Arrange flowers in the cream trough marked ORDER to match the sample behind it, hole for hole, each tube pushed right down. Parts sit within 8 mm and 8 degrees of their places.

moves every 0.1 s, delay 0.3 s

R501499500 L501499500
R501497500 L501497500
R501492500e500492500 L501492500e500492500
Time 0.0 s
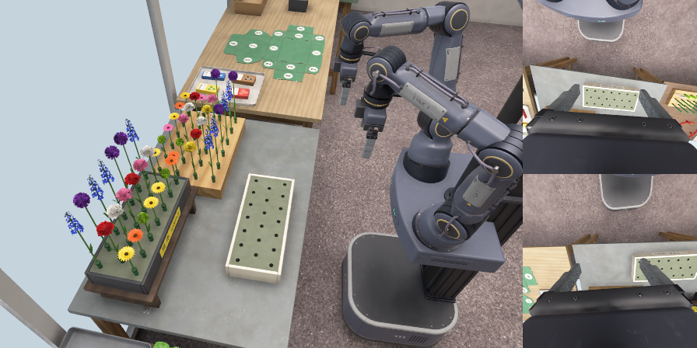C549 R568698514500600500486500401110e644643535 L569681439500600500486500401110e627640389

R501484499e500483500 L501484500e500483500
R501476499e500477500 L502476499e500477500
R501471499e499477500 L502471499e499477501
R501473500e499478500 L501473500e499478501
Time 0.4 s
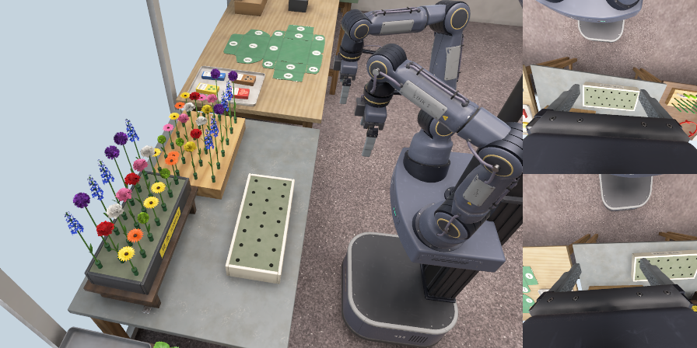C549 R568696515500600500486500401110e644642535 L569679439500600500486500401110e627640389

R501476500e500478500 L501477500e499478501
R501478500e500478500 L501478500e500478500
R501478499e500478500 L501478499e500478500
R501477500e500478500 L501477500e500478500
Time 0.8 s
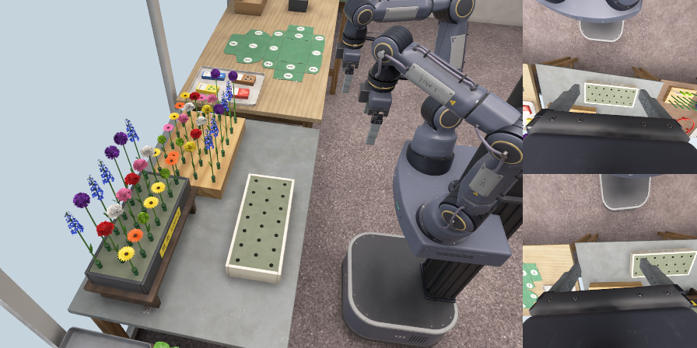C549 R568685514500600500486500401110e644633535 L569668439500600500486500401110e626630389

R501478500e500478500 L501478500e500478500
R501481500e500478500 L501481500e500478499
R501486499e500480500 L501487499e501480499
hold
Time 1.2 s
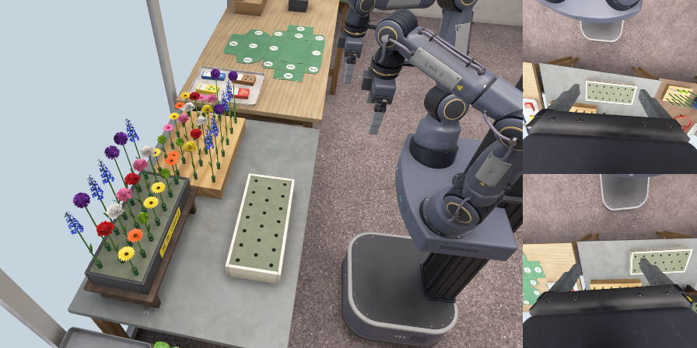C549 R568676515500600500486500401110e644624535 L569659439500600500486500401110e626621389

R502499500
hold
L501498500
hold
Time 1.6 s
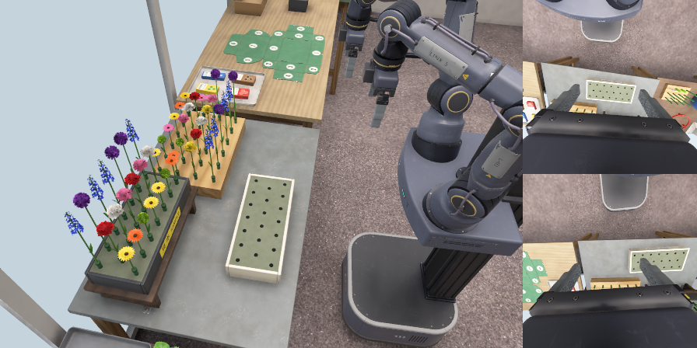C549 R568672514500600500486500401110e644616535 L569655439500600500486500401110e627614389

R501500500500500501460 L502500498
R499505504500501502460 L501502494501500502500
R498512510500502503460 L501505486502500504500
R495522519499504505500 L501510473504500505500
R492530526499506508460 L502513462504501506500
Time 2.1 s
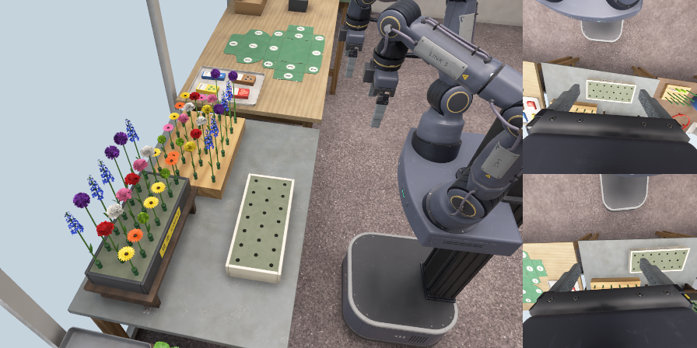C549 R568672515500600500486500401110e644616535 L569655439500600500486500401110e627614389

R491536530499507510460 L502514455503501506500
R490539533499507510460 L503513450502500505500
R489540534500507510460 L504512449501500503500
R489540535501507510460 L505511449500500503500
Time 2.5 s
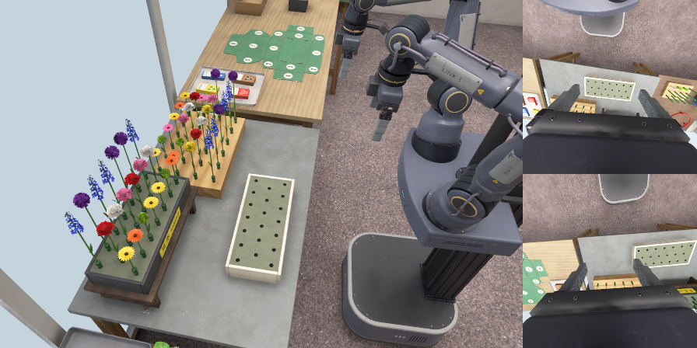C549 R566680522493600499481498402079e647616536 L569659429494600504485503401110e634615380

R489540535501508510473 L506511449499500503500
R490539534501508510500 L507511449498499503500
R490540534502508510500 L507511449498499503500
R490540536504508509500 L507511449498499503500
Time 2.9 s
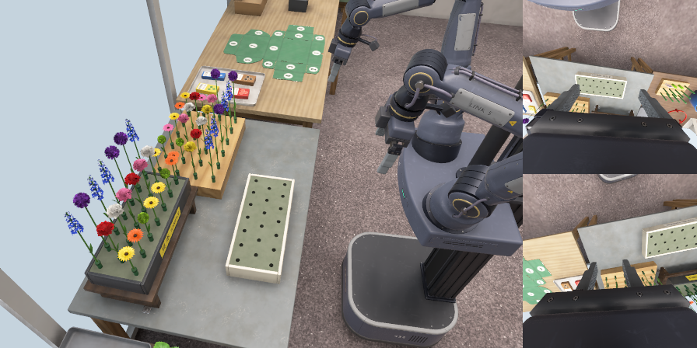C549 R561697536479598500471494404039e648617537 L570664408488599507484505401110e646619371

R491540536505508509500 L507509453498499503500
R491540536505508509500 L507508459498499502500e516509492
R492540537506509508500 L505506470499500502500
R493537535507509507500 L503503483499500501500
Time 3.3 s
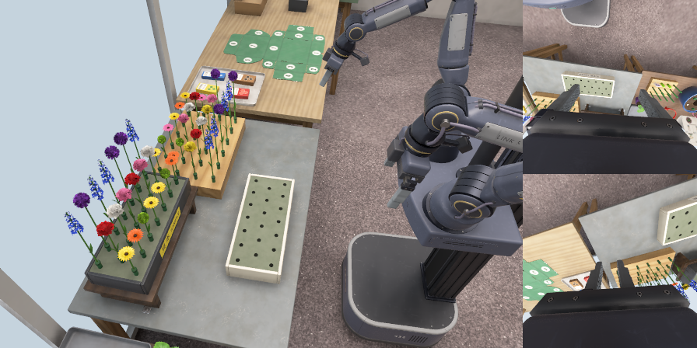C549 R557714550467594506461492408026e643618539 L572669388484599505485502401110e657623366

R494533532508508506500 L502501492
R495525526508506504500
R497515516506504503500
R499508509503503502500
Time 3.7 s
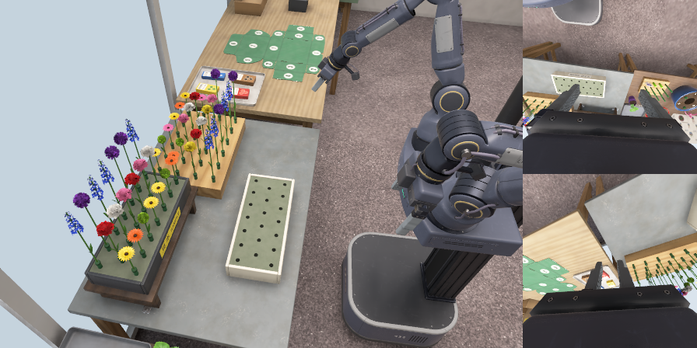C549 R554730565458589518451495413026e631622542 L574672375481598503485501401110e662626364

hold
R501500502
hold
hold
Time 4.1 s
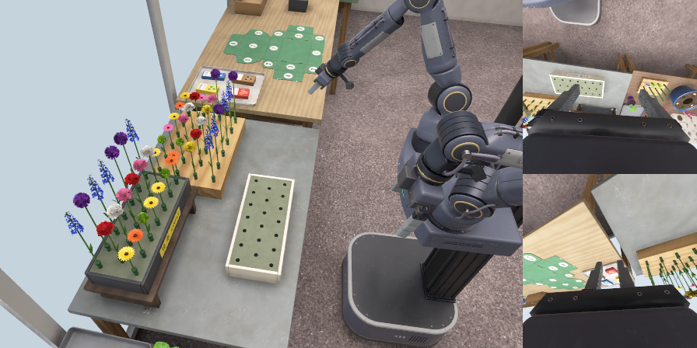C549 R552739573456585528445499416026e619625536 L574672374481598503486500401110e662626364

hold
hold
R502498500 L502499500
hold
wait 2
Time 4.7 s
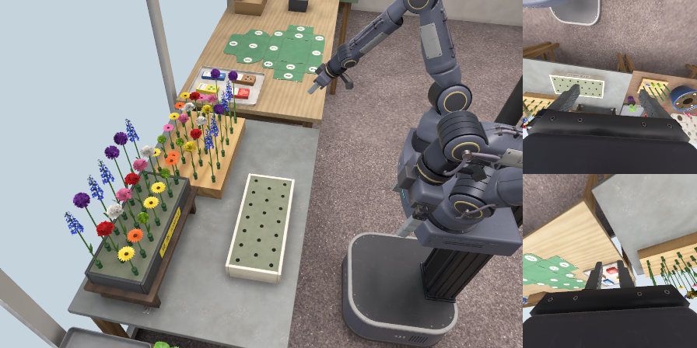C549 R552739573456585528445499416026e619625536 L574672374481598503486500401110e662626364

hold
B501499505
B504496516
B508492532
R500500500 B512489547
B515487560
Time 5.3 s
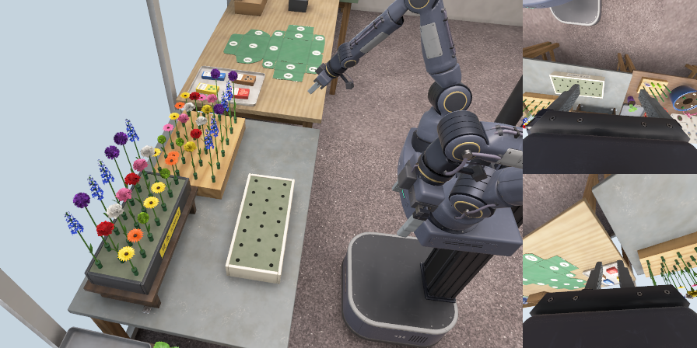C549 R552738573456585528446499416026e619625536 L574672374481598503486500401110e662626364

B516485568
R501499500501500500500 B518483576
B519483576
B519483575
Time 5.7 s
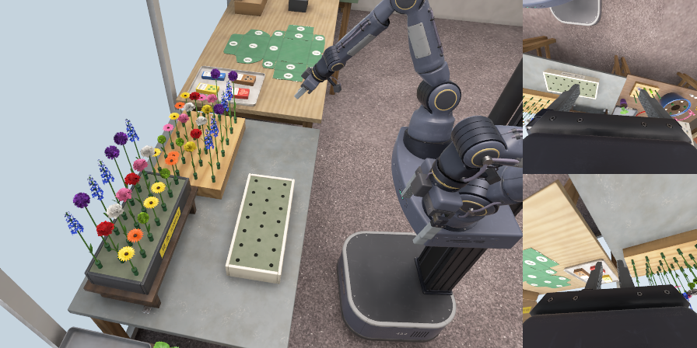C549 R531738561452585521458499409026e600625534 L583672367481598500501500400110e672626371

B518484573
B516486563
B513488554
B509491539
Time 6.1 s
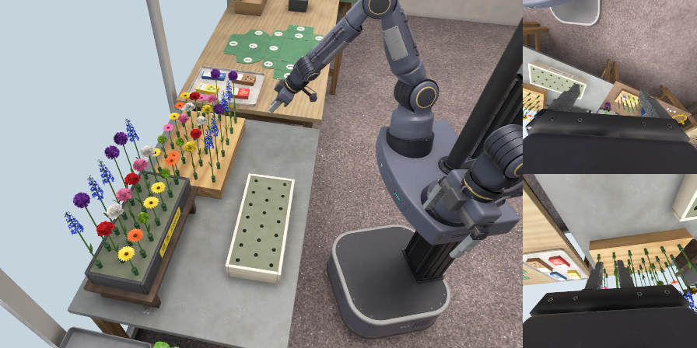C549 R507738541449585512477500403026e583625528 L595672361482598496520500402110e681626380

R502499500 B506494525
hold
hold
hold
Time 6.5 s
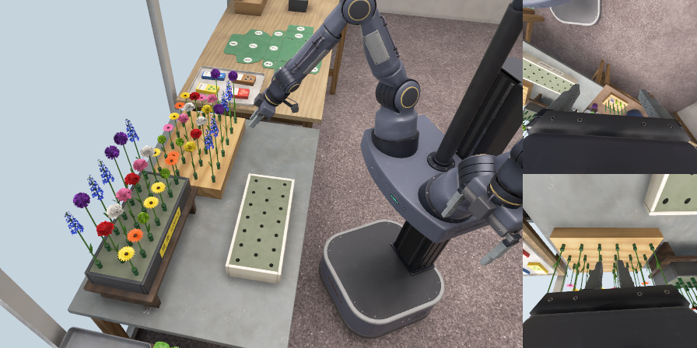C549 R491738521448585504492500400026e567625520 L605672357482598493535500406110e688626390

hold
hold
R499503502501501500500
R496507505502503501500
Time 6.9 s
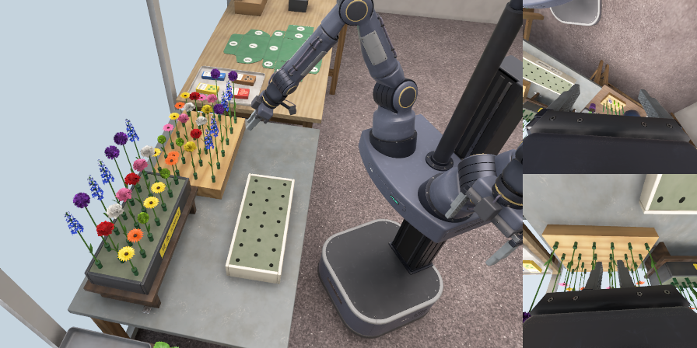C549 R490738519448585504494500400026e566625519 L607672357482598493536500407110e688626391

R491517511503507502500
R486525517504509504500
R482533522503509507500
R480536525501506510500
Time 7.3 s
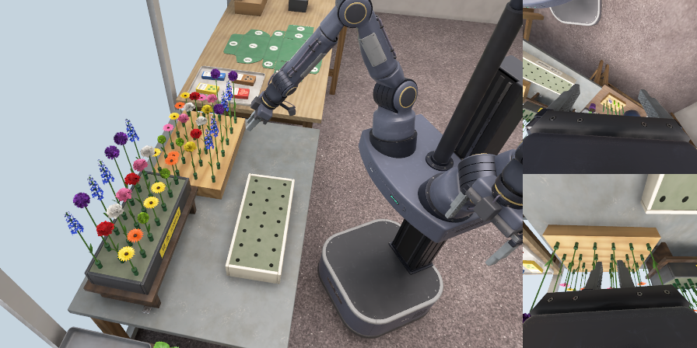C549 R489740520447585506492502400026e564626516 L606672357483598493536500407110e688626391

R480535524499503511500
R482532522498501510500
R486523514
R491515507499500503500
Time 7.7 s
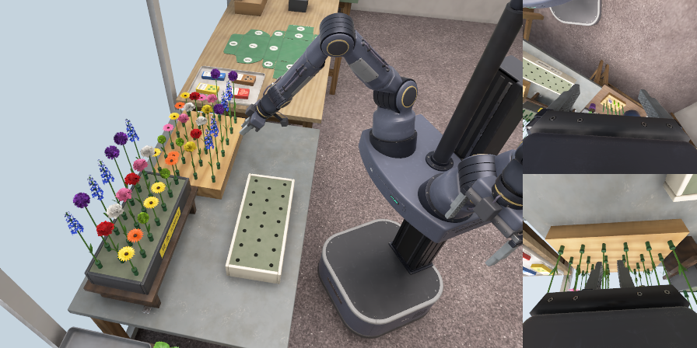C549 R482753527442580515480504402026e550639496 L606672356483598493536500407110e688626391

R495506502
hold
hold
R501500500
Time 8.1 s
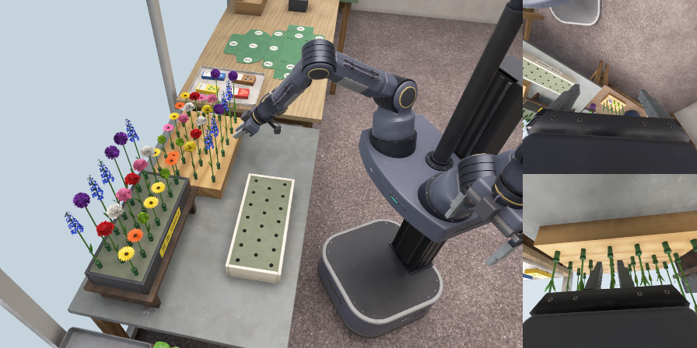C549 R475763534435574514479500402026e540653493 L606672357483598493536500407110e688626391

R501500500
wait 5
R493508502
R485517503e489521500
R480524504
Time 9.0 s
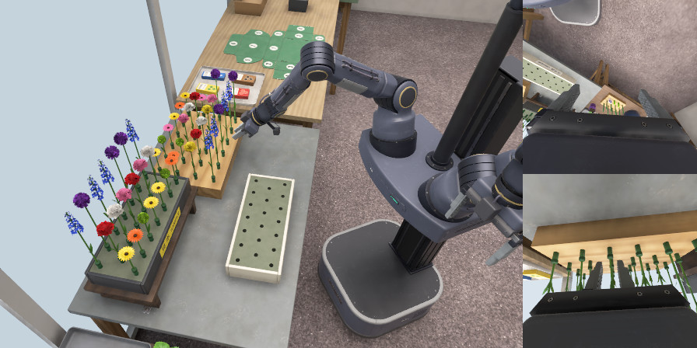C549 R475764534434574514479500402026e540654493 L606672357483598493536500407110e688626391

R480523504500500500490
R485518504
R492510502
R497503501
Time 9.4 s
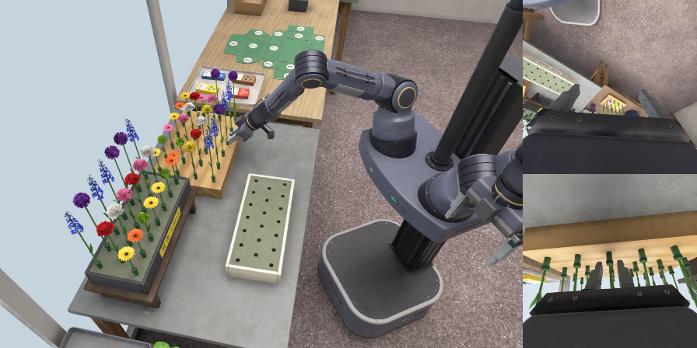C549 R469771535435574514479500402026e536661494 L606672357483598493536500407110e688626391

hold
hold
hold
hold
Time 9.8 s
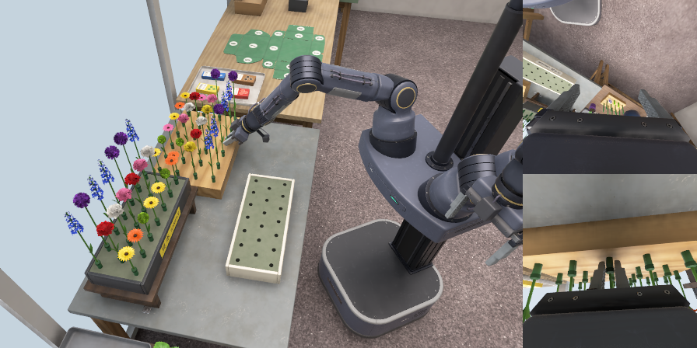C549 R465775536435574514479500402016e534667496 L606672357483598493536500407110e688626391

hold
R501499500500500500497
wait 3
R500500501
hold
R501495501
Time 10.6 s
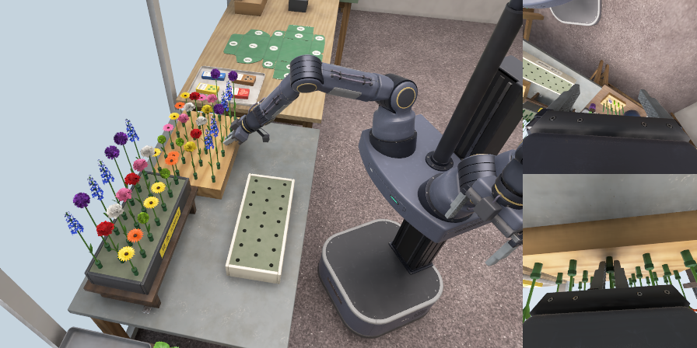C549 R465775536435574514479500402014e534666496 L606672357483598493536500407110e688626391

R501487500
R501476500
R501468500
R501468501
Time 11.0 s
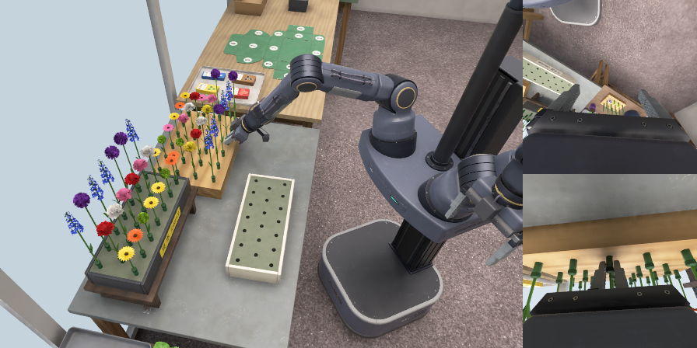C549 R465774536435574514479500402013e534666496 L606672357483598493536500407110e688626391

R500475501
R500485500
hold
R501498500
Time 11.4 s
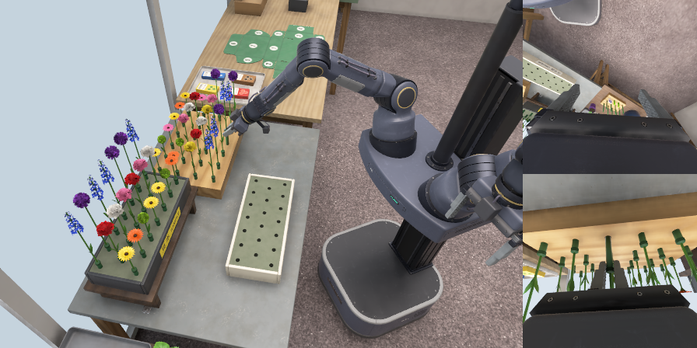C549 R465762536434574514479500402013e538655499 L606672357483598493536500407110e688626391

hold
hold
R502493499
R505486496500499500500
R513479486500497500500e514481491
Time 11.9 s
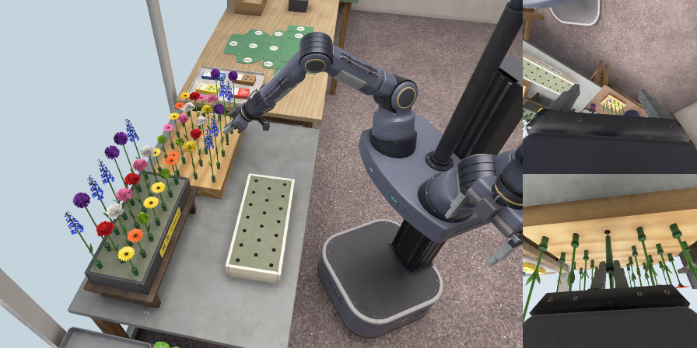C549 R465760536435574514479500402013e540652501 L606672357483598493536500407110e688626391

R521478474500495500500
R524482460500493500500
R524489453500492500500
R518493448500491500500
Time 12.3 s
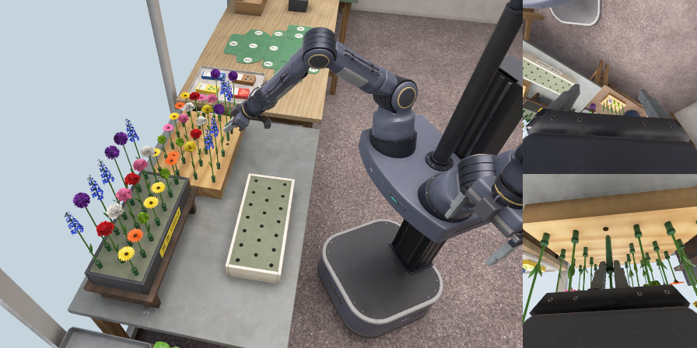C549 R468754532434574512482500402013e545645498 L606672357483598493536500407110e688626391

R512495446500491500500
R507497443500491500500
R505498443500492500500e516501469
R503498443500492500500e515503470
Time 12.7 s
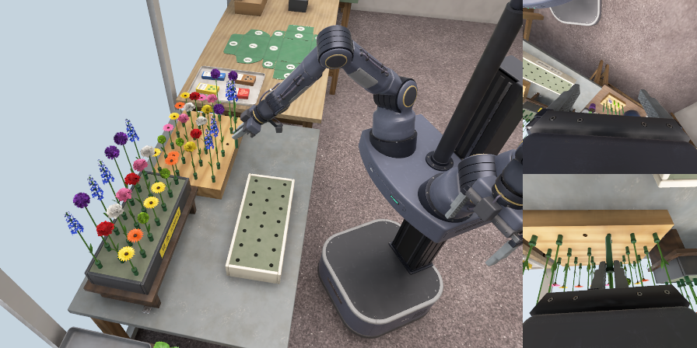C549 R476750515433574506492500400013e551641489 L606672357483598493536500407110e688626391

R501498444500492500500
R500498443500492500500
R501499445500493500500
R501499443499493500500
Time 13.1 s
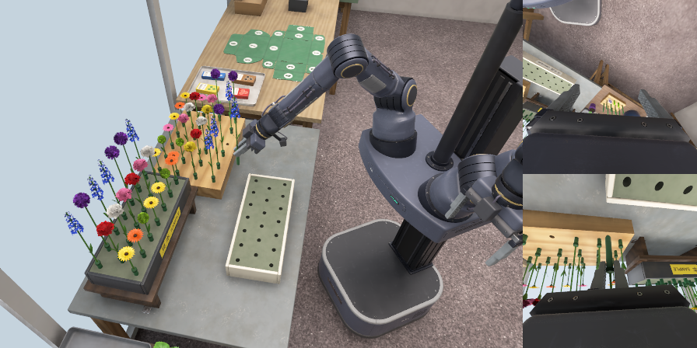C549 R478749491433574498504500400013e558640476 L606672357483598493536500407110e688626391

R501500443499493500500
R501500444500494500500
R502501445500494500500
R502501445500494500500
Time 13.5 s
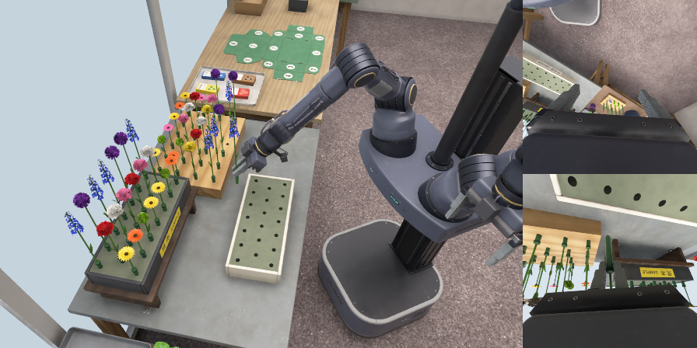C549 R478749468434575491514500401013e563642468 L606672356483598493536500407110e688626391

R502501445500494501500
R503502444500495500500
R504502445499495500500
R504503445499495500500
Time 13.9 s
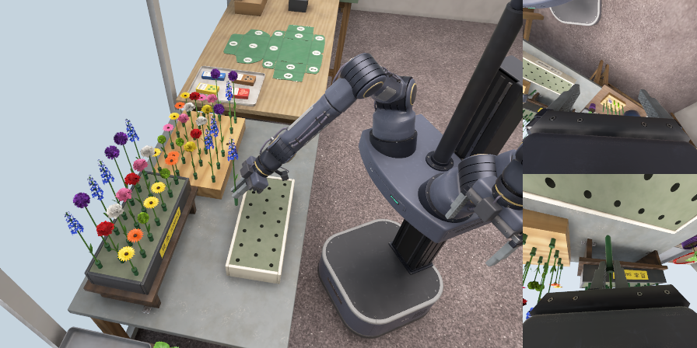C549 R478749444435575485523500403013e566645461 L606672356483598493536500407110e688626391

R505505445499495500500
R505509448500496500500
R504512455500497500500
R503514471e497522490
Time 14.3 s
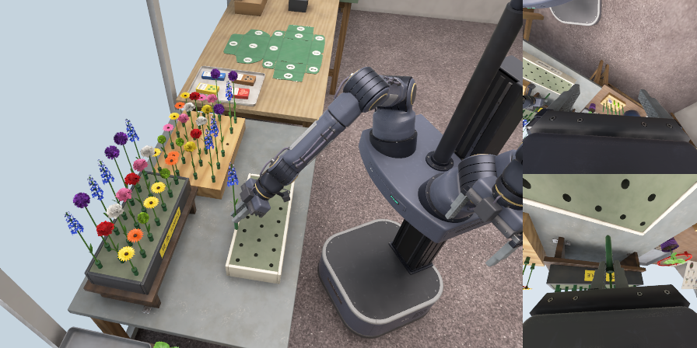C549 R479750421436575480530500404013e567651455 L606672356483598493536500407110e688626391

R501513487499499501500
R500508497
hold
hold
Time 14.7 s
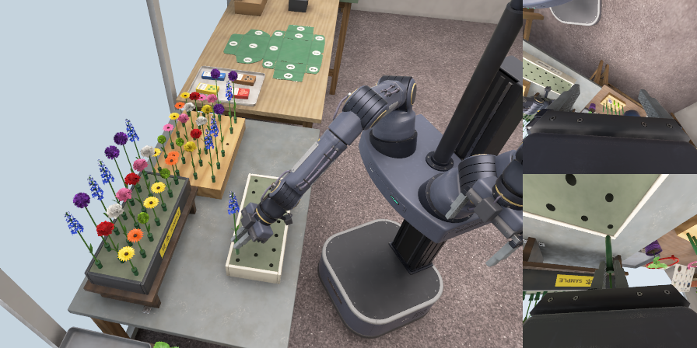C549 R480755403437575478534500406013e567661449 L606672356483598493536500407110e688626391

hold
hold
hold
R500499502
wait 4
